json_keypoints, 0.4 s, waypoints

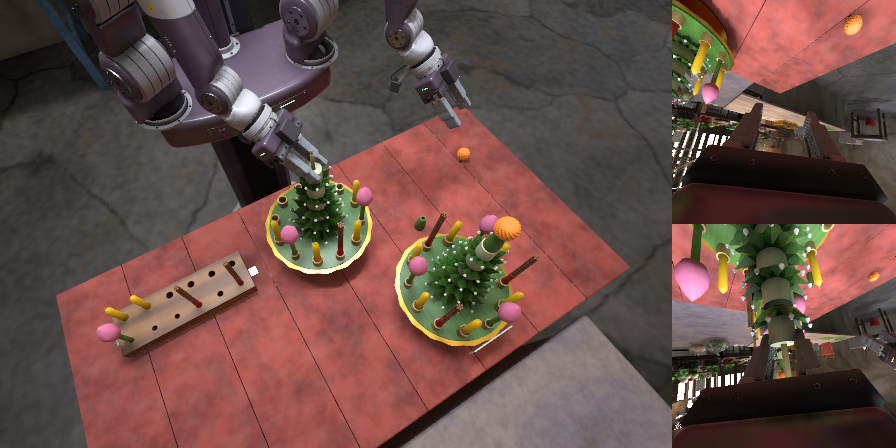R 380 25 1096, 55 49 -68, -66 75 0, 31. L 387 393 1071, 62 39 -68, -52 86 1, 58. Base. Camera 766 -149 1662, -40 23 -89, 50 86 0
{"right": {"points": [313.3, -33.2, 1177.4, 396.2, 6.2, 1096.1, 362.8, 44.3, 1096.2]}, "left": {"points": [312.3, 347.2, 1152.2, 366.9, 426.8, 1071.0, 407.2, 360.1, 1070.1]}, "base": [0.0, 0.0, 0.000]}

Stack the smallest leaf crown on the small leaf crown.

{"right": {"points": [313.1, -33.2, 1170.7, 385.9, 17.8, 1089.4, 372.7, 32.8, 1089.4]}, "left": {"points": [311.6, 347.6, 1152.4, 366.3, 426.8, 1070.8, 406.4, 359.9, 1070.1]}, "base": [0.5, 0.1, 0.000]}
